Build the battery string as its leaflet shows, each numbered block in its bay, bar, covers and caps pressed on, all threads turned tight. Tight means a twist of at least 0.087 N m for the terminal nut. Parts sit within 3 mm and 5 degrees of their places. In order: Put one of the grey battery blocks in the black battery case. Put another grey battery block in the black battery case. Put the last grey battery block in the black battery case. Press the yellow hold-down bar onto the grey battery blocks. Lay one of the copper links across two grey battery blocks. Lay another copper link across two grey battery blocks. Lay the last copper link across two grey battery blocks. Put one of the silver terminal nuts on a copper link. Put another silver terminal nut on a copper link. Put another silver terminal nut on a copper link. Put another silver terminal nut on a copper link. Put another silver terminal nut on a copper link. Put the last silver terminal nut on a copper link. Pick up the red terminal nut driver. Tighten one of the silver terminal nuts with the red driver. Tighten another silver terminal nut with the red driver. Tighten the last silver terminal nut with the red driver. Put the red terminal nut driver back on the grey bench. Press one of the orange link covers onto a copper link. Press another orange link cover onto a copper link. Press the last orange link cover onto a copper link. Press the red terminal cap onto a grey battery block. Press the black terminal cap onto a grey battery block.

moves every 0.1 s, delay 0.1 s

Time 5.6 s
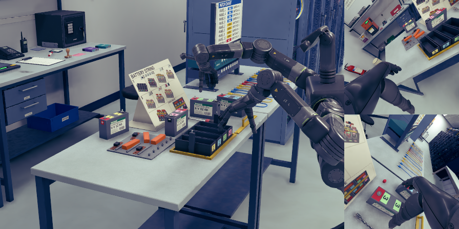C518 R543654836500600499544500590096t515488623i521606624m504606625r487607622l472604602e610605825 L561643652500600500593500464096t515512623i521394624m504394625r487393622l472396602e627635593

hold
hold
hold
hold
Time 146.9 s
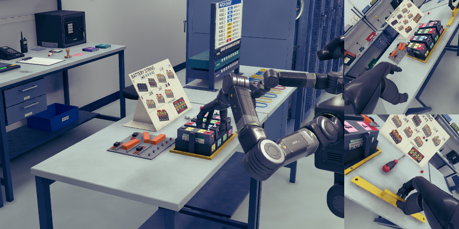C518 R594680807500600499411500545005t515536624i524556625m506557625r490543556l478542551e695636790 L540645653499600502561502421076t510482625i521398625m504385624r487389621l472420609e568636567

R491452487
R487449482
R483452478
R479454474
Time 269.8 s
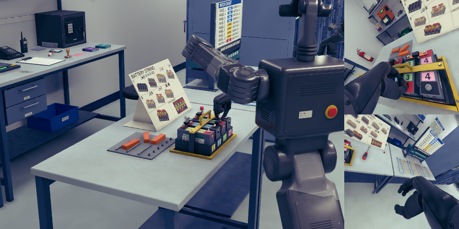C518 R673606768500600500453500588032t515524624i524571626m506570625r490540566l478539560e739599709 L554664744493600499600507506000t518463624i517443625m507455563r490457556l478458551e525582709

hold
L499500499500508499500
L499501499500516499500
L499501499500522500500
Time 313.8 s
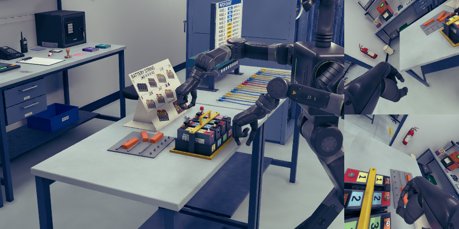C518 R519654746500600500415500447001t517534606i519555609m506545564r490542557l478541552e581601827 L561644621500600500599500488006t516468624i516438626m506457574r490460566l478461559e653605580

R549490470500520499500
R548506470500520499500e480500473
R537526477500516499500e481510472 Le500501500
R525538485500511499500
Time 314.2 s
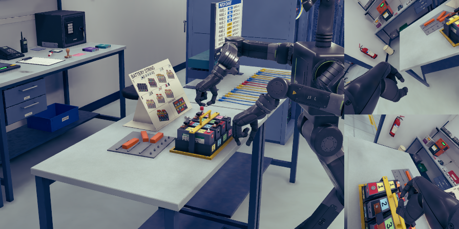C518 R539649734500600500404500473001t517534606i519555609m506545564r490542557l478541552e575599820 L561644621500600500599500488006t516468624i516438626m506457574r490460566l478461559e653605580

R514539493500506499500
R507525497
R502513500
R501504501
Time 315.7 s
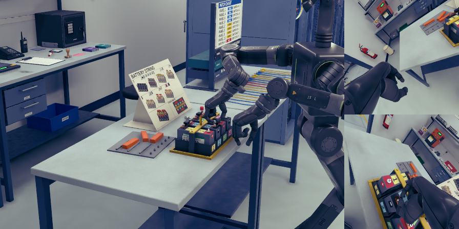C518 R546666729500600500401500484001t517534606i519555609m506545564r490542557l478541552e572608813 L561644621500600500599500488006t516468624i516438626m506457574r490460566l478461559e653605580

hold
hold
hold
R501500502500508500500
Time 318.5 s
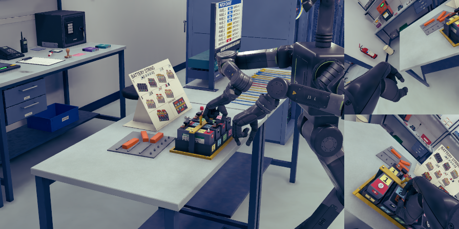C518 R547666730500600500407500536005t517532607i518561607m507543572r490540564l478540557e566614800 L561644621500600500599500488006t516468624i516438626m506457574r490460566l478461559e653605580

Ri500501500m500501501r500500502
R500498501i500501500r500500501e499495499
R500487501e497483498
R500475501l501499501e497479499
R501465502500498500500e498477502
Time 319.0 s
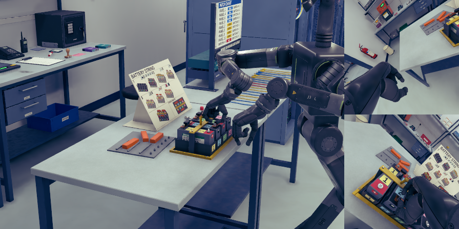C518 R546664730500600500407500536007t517532607i518563608m507544574r490540566l478540558e566611799 L561644621500600500599500488006t516468624i516438626m506457574r490460566l478461559e653605580

R501461505501495499500
R502466510504486499500
R503476515506476499500
R504489519506472499500
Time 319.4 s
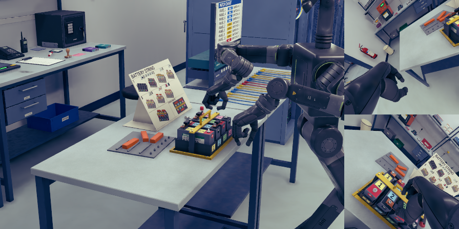C518 R547650731500600503404499527007t517532607i518563608m507544574r490540566l479539559e566601803 L561644621500600500599500488006t516468624i516438626m506457574r490460566l478461559e653606580

R504496520506471499500
R504499519507470501500e520493535
R505500519507470502500
R505500519507471502500
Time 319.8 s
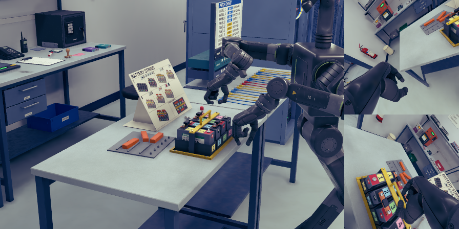C518 R548647739498599512401500485007t517531607i518563608m507544574r490540566l479539559e574598817 L561644621500600500599500488006t516468624i516438626m506457574r490460566l478461559e653606580

R505501519506471502500
R505499519506471503500
R505499521506470504500
R506500525505472505500
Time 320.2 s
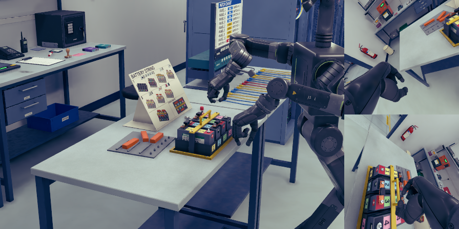C518 R550647747487597519417500445007t517531607i518563608m507544574r490540566l479539559e585597831 L561644621500600500599500488006t516468624i516438626m506457574r490460566l478461559e653605580

R506501531504475504500
R508505542502484502500
R509509553500493501500
R510515557
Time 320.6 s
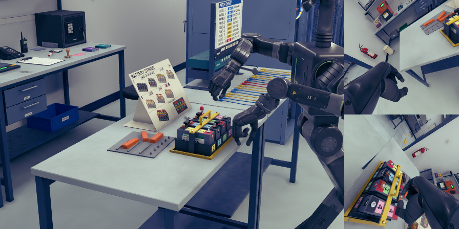C518 R552648760475595518440500420007t517532607i518563608m507544574r490540566l479539559e604599845 L561644621500600500599500488006t516468624i516438626m506457574r490460566l478461559e653605580

R510521557500500500500
R509528554
R508534548
R506541540
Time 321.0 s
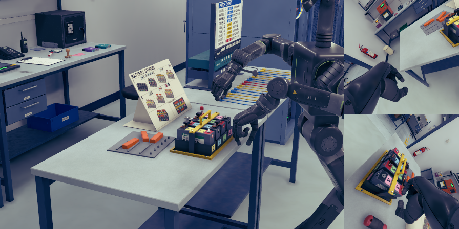C518 R557657783474595518441499419007t517531607i518563608m507544574r490540566l479539559e631601854 L561644621500600500599500488006t516468624i516438626m506457574r490460566l478461559e653605580

R504544532
R503537523
R502525514
R500513507
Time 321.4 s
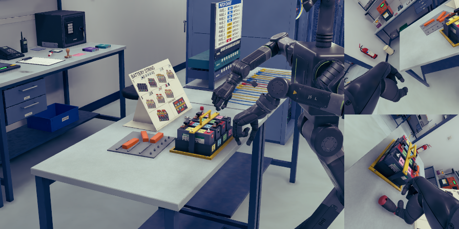C518 R559674797475595518441499419007t517531607i518563608m507544574r490540566l479539559e641601855 L561644621500600500599500488006t516468624i516438626m506457574r490460566l478461559e653605580

hold
hold
hold
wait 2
R498500499
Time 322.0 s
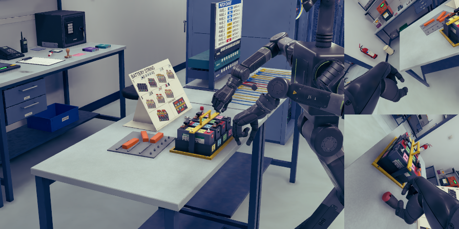C518 R560677799475595518441500419007t517531607i518563608m507544574r490540566l479539559e641601855 L561644621500600500599500488006t516468624i516438626m506457574r490460566l478461559e653605580

R497500499
hold
hold
hold
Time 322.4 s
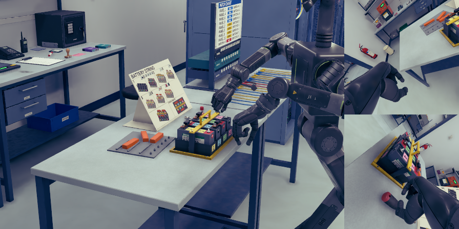C518 R559677799475595518441500419007t517531607i518563608m507544574r490540566l479539559e640601855 L561644621500600500599500488006t516468624i516438626m506457574r490460566l478461559e653605580

Ri500500501
Rt501495506i499506508m499500506
Rt500484515i498519516m498506525
Rt500469517i501533515m498529545
Rt499467511i505531508m497552542
Rt499474502i506522500m499551525
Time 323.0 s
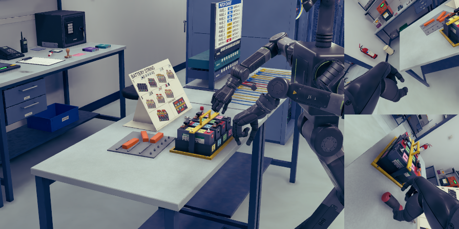C518 R559677799475595518441500419051t518509624i517590625m503558611r490540566l479539559e640601855 L561644621500600500599500488006t516468624i516438626m506457574r490460566l478461559e653605580

Rt498487498i505509499m503532506
Rt498493498i503504499m503517500
hold
hold
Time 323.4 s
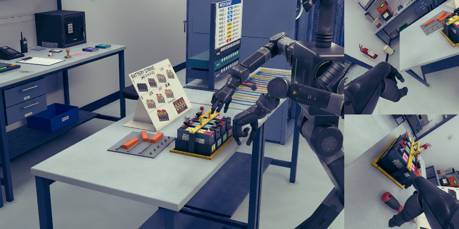C518 R559677799475595518441500419096t515489623i523605624m506604625r490540566l479539559e640601855 L561644621500600500599500488006t516468624i516438626m506457574r490460566l478461559e653605580

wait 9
R499501500t500508501i500493501m500497500
R499502500t500514501i500487501m500491500
R499503500t500516501i500485501m500488500
R499503500t500513500i500488500m500488500
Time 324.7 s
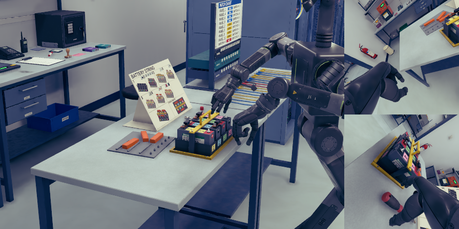C518 R559678799475595518441500419090t515495624i524598625m506603625r490540566l479539559e640601855 L561644621500600500599500488006t516468624i516438626m506457574r490460566l478461559e653605580

R500504500t500513500i500488500m500488500
R500503500t500512500i500488500m500488500
R499503500t500507500i500495500m500488500
R499503499t500504500i500496500m500495500
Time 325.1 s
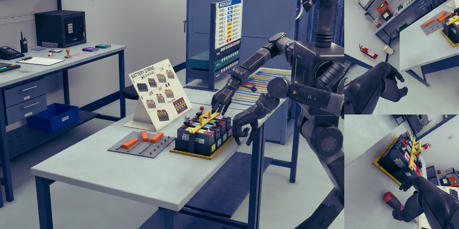C518 R559679799475595518441500419057t515512624i524582625m506587625r490540566l479539559e639601855 L561644621500600500599500488006t516468624i516438626m506457574r490460566l478461559e653605580

R499504500t500502500i500498500m500495500
R499503500t500501500m500499500
R499503500t500506499i500496499m500496499r500500497l500500498
R500503500t500501500i500499500m500499500r500499500l500500501
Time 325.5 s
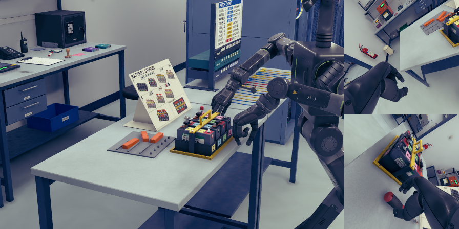C518 R559681799475595518441500419048t515516624i524578625m506579625r490540566l479539559e638602855 L561644621500600500599500488006t516468624i516438626m506457574r490460566l478461559e653605580

R500504500t500504500i500498500m500497500r500500499l501500500
R499503500t500498501i500502501m500499501r500500502l500500501
R499503500t500498500i500501500
R499503500r500500501
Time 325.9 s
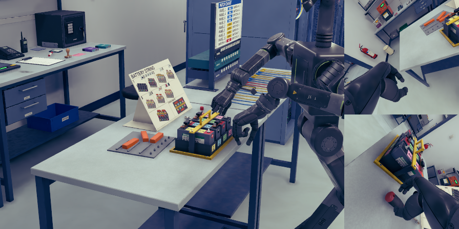C518 R559682799475595518441500419043t515519624i524576625m506577625r490540565l479539559e637602855 L561644621500600500599500488006t516468624i516438626m506457574r490460566l478461559e653605580

R499503500
R499504500
R500507500
R500510500
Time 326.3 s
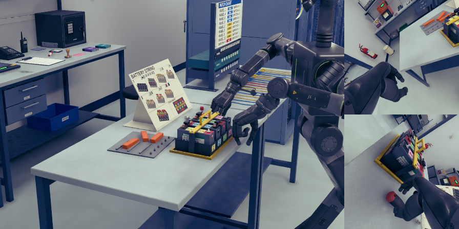C518 R559684799475595518441500419046t515516624i524577625m506577626r490540566l478539559e637602855 L561644621500600500599500488006t516468624i516438626m506457574r490460566l478461559e653605580

R499512500
R499513500
R499509500
R500503500
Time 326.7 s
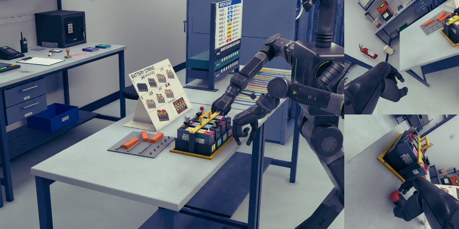C518 R559689799475595518441500419046t515516624i524577625m506577626r490540566l478539559e634603855 L561644621500600500599500488006t516468624i516438626m506457574r490460566l478461559e653605580

hold
hold
hold
hold
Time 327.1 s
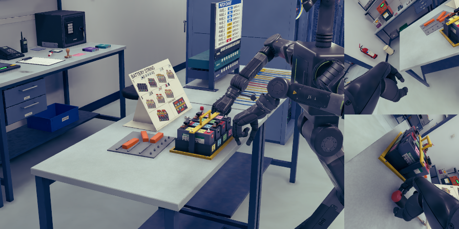C518 R559690799475595518441500419046t515516624i524577625m506577626r490540566l478539559e634603855 L561644621500600500599500488006t516468624i516438626m506457574r490460566l478461559e653605580

Rt500506500i500495500m500494499
Rt500511500i500489500m500488499
Rt500512500i500488500m500487500
Rt500510500i500489500m500490500
Rt500497500i500498500m500501500
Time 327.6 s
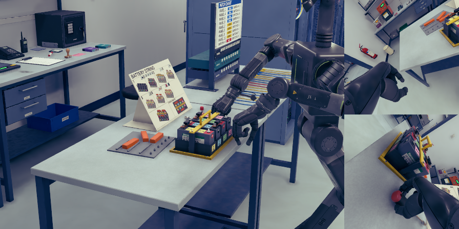C518 R559689799475595518441499419029t515524625i524567626m506568626r490540566l478539559e634603855 L561644621500600500599500488006t516468624i516438626m506457574r490460566l478461559e653605580

Rt500504499m500498498r500500499
Rt501507498m500497498r500500497l501500498
R499500500i500499499m500496499
Ri500498499r500500497l501500497
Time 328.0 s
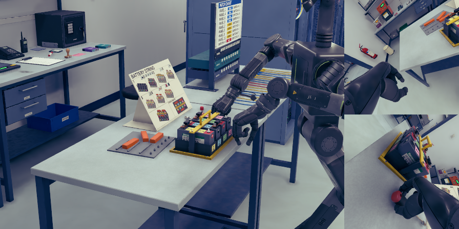C518 R559690799475595518441500419029t515523624i524567626m506568625r490540564l479539558e634603855 L561644621500600500599500488006t516468624i516438626m506457574r490460566l478461559e653605580

Rt500505499r500501498
Rr500501498l500501498
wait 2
R498487501501500499500
R497472503
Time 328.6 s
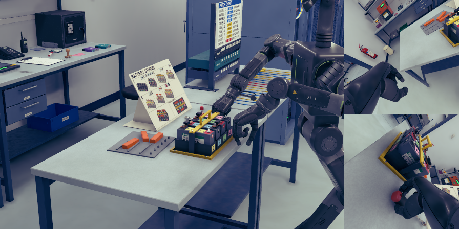C518 R559690799475595518441500419029t515523624i524566625m506568626r490541561l479540555e634603855 L561644621500600500599500488006t516468624i516438626m506457574r490460566l478461559e653605580

R493461505
R490458507
R486456509t501507499m500496499r500501499
R482458512i499498500m500495498r500501498l500500499
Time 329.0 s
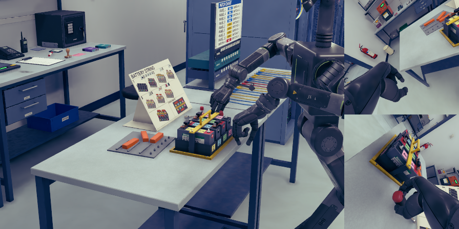C518 R556676801475595519441501419029t515523624i524566625m506568626r490541561l479540555e639601855 L561644621500600500599500488006t516468624i516438626m506457574r490460566l478461559e653605580

R478460515
R476464517t500507499l500500499
R473466519
R470470521
